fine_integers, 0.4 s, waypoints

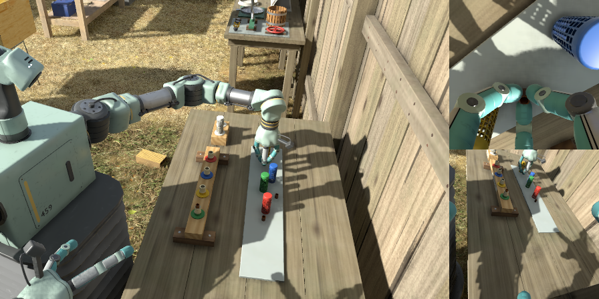R 363 -161 280, 15 92 -35, 97 -20 -12, 142, tips 0 -82 147, 71 41 147, -71 41 147. L 464 585 40, 0 1 -100, 19 -98 -1, 7, tips 0 11 146, 9 -5 146, -10 -6 146. Base. Camera 711 -477 877, -29 75 -59, 92 38 4
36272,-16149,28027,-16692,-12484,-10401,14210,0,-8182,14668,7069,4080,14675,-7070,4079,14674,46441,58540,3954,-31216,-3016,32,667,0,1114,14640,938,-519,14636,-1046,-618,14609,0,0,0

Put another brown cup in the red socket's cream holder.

36268,-16161,28024,-16680,-12487,-10424,14210,0,-8180,14669,7068,4079,14675,-7068,4079,14675,40242,55498,10868,-31280,-3019,-24,0,0,331,14238,-90,114,14001,-40,-72,14035,53,-13,-10
